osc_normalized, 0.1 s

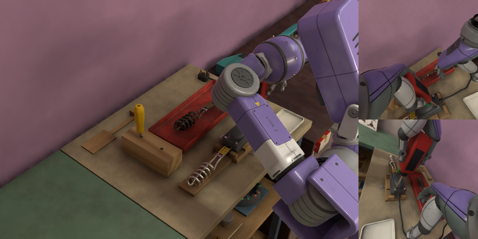R 486 -263 983, 0 1 -100, 60 80 1, 78, tips 15 0 124, 23 94 126, 6 94 125, -10 40 66. L 450 -148 1062, 4 2 -100, -99 -14 -4, 35, tips 15 -23 124, 22 -72 125, 5 -74 125, -13 -63 121. Base. Camera -154 909 1926, 51 -57 -64, -74 -68 2

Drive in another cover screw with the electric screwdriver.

[0.000, 0.000, 0.000, 0.000, 0.000, 0.000, -0.63, 0.000, 0.000, 0.000, 0.000, 0.000, 0.000, 0.000, 0.000, 0.000, 0.000, 0.000, 0.000, 0.000, 0.000, 0.000, -0.005, -0.001, -0.012, 0.59, 0.000, 0.000, 0.000, 0.000, 0.000, 0.000, 0.000, 0.000, 0.000, 0.000, 0.000, 0.000, 0.000, 0.000, 0.000]
